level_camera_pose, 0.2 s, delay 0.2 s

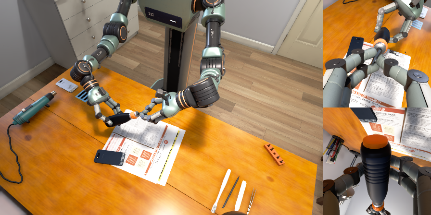R -183 664 465, 56 54 -63, 49 40 78, 29, tips 0 -24 145, 12 22 146, -12 21 146. L -47 571 427, -79 60 10, 6 -7 100, 0, tips 0 7 145, 12 -9 146, -12 -3 145. Camera 799, 2 78 62, 100 -2 0
R454666366556554437549540578029t500500500i500500500m500500500 L488643357421560510506493600000t500500500i500500500m500500500

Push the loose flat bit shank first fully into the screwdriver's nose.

R454666366556553437549540578014t500528489i500479493m500475489 L488643357421561509506493600000t500496498i500507497m500502499
